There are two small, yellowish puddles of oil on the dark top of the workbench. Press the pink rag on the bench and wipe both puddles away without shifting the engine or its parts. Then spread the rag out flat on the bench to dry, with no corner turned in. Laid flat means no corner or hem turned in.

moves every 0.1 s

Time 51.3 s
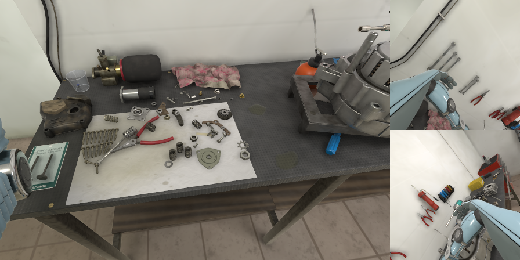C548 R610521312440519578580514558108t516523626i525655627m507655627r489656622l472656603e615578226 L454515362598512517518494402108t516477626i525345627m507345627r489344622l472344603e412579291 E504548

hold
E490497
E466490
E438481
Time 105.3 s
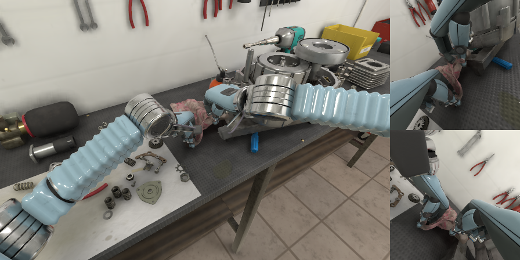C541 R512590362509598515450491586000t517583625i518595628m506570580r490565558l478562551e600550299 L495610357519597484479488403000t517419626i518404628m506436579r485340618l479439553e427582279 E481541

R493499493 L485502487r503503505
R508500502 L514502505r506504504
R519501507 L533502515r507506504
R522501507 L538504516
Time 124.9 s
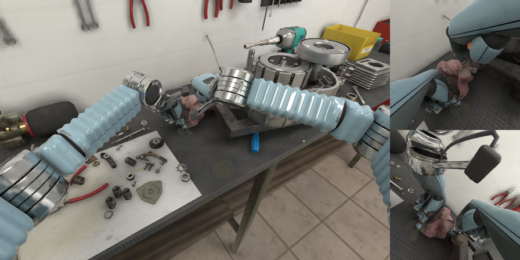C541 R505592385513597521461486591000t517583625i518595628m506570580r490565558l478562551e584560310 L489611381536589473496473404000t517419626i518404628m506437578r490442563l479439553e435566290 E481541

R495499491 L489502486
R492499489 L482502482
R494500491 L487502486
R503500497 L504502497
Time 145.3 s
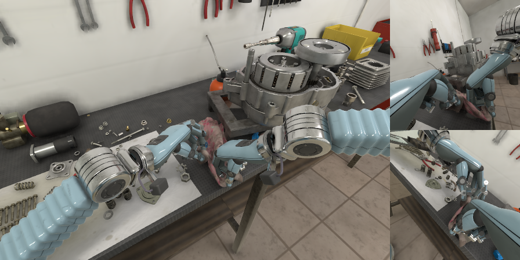C541 R519611324511596475431526568000t517584625i518594628m506570580r490565558l478562551e610540285 L502597335552585502462526411000t517418625i517403628m505442581r494344622l479439552e411597254 E481541

hold
hold
hold
hold
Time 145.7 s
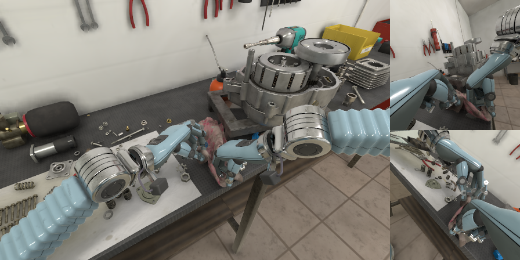C541 R519611324511596475431526568000t517584625i518594628m506570580r490565558l478562551e610540285 L502597335552585503462526411000t517418625i517403628m505442581r494344622l479439552e411597254 E481541

hold
hold
hold
hold
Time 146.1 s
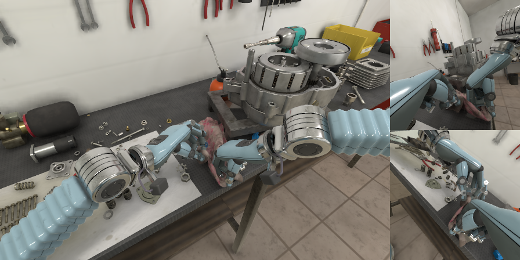C541 R519611324511596475431526568000t517584625i518594628m506570580r490565558l478562551e610540285 L502597335552585503462526411000t517418625i517403628m505442581r494344622l479439552e411597254 E481541

hold
hold
hold
hold
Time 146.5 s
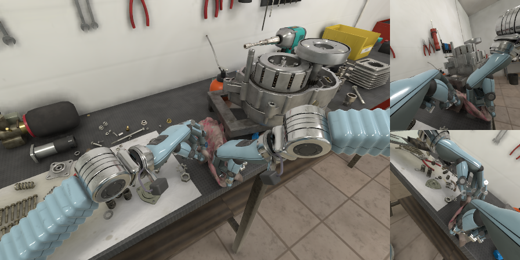C541 R519611324511596475431526568000t517584625i518594628m506570580r490565558l478562551e610540285 L502597335552585503462526411000t517418625i517403628m505442581r494344622l479439552e411597254 E481541

hold
hold
hold
hold
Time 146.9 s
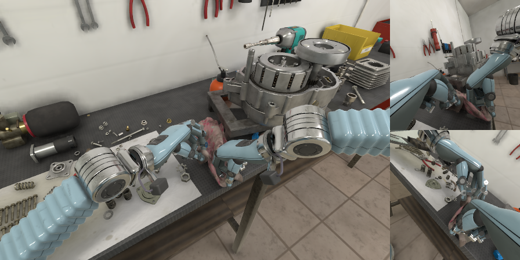C541 R519611324511596475431526568000t517584625i518594628m506570580r490565558l478562551e610540285 L502597335552585503462526411000t517418625i517403628m505442581r494344622l479439552e411597254 E481541

hold
hold
hold
hold
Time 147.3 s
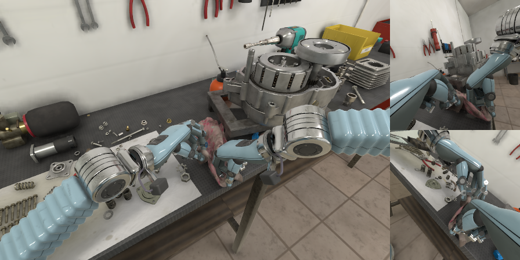C541 R519611324511596475431526568000t517584625i518594628m506570580r490565558l478562551e610540285 L502597335552585503462526411000t517418625i517403628m505442581r494344622l479439552e411597254 E481541

hold
hold
hold
hold
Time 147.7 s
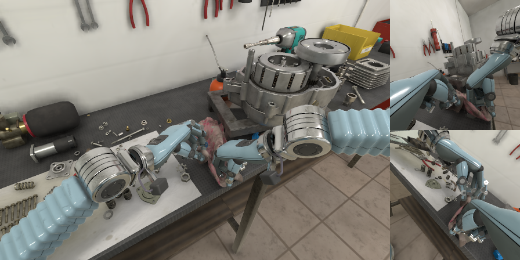C541 R519611324511596475431526568000t517584625i518594628m506570580r490565558l478562551e610540285 L502597335552585503462526411000t517418625i517403628m505442581r494344622l479439552e411597254 E481541

hold
hold
hold
hold
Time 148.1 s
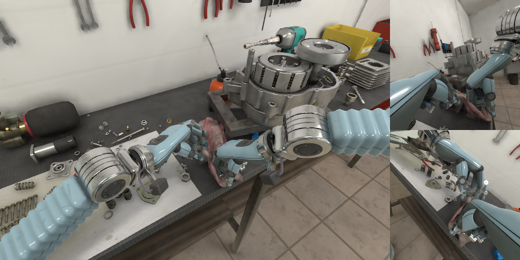C541 R519611324511596475431526568000t517584625i518594628m506570580r490565558l478562551e610540285 L502597335552585503462526411000t517418625i517403628m505442581r494344622l479439552e411597254 E481541

hold
hold
hold
hold
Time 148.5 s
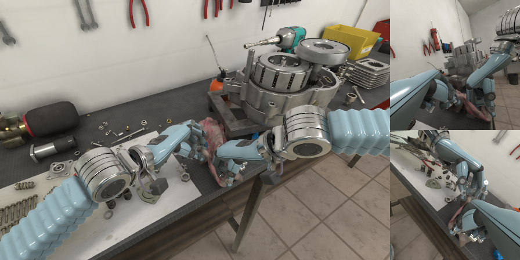C541 R519611324511596475431526568000t517584625i518594628m506570580r490565558l478562551e610540285 L502597335552585503462526411000t517418625i517403628m505442581r494344622l479439552e411597254 E481541

hold
hold
hold
hold
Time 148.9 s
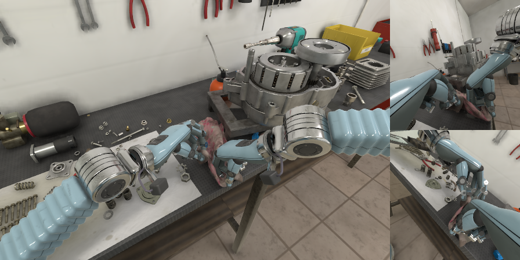C541 R519611324511596475431526568000t517584625i518594628m506570580r490565558l478562551e610540285 L502597335552585503462526411000t517418625i517403628m505442581r494344622l479439552e411597254 E481541

hold
hold
hold
hold
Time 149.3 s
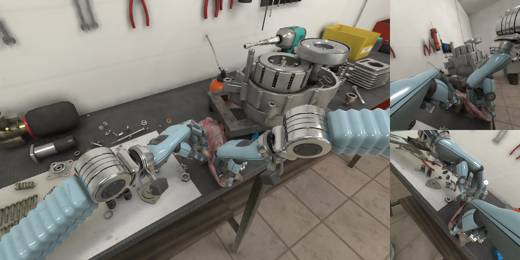C541 R519611324511596475431526568000t517584625i518594628m506570580r490565558l478562551e610540285 L502597335552585503462526411000t517418625i517403628m505442581r494344622l479439552e411597254 E481541

hold
hold
hold
hold
